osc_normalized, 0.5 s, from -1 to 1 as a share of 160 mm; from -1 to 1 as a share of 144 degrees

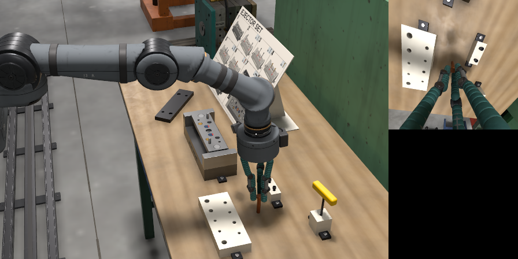R 733 -115 63, 6 -1 -100, 51 86 2, 16. Base. Camera 336 -1077 966, 19 80 -56, 97 -25 -2

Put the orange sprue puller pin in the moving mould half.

[0.002, 0.000, 0.123, 0.000, 0.000, 0.000, 0.84, 0.000, 0.000, 0.000]
